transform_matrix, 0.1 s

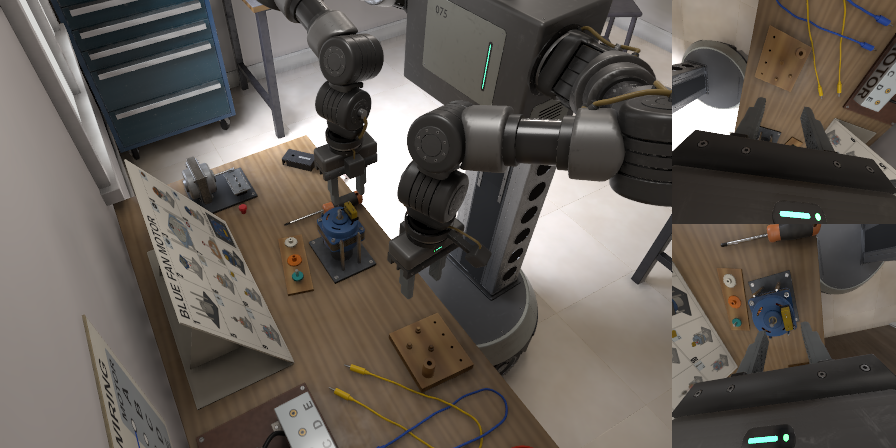R 438 49 185, 0 0 -100, -100 9 0, 46. L 466 317 211, 0 0 -100, 100 5 0, 50. Base. Camera 819 681 895, -33 -59 -74, -85 53 -5
right matrix: -0.091 -0.996 -0.002 0.438 -0.996 0.091 0.002 0.049 -0.002 0.003 -1.000 0.185; gripper: 0.046
left matrix: -0.050 0.999 -0.001 0.466 0.999 0.050 -0.003 0.317 -0.003 -0.002 -1.000 0.211; gripper: 0.050
base: 0.000 0.000 0.000

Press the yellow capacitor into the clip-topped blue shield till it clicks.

right matrix: -0.083 -0.997 -0.003 0.452 -0.997 0.083 0.000 0.048 0.000 0.003 -1.000 0.178; gripper: 0.079
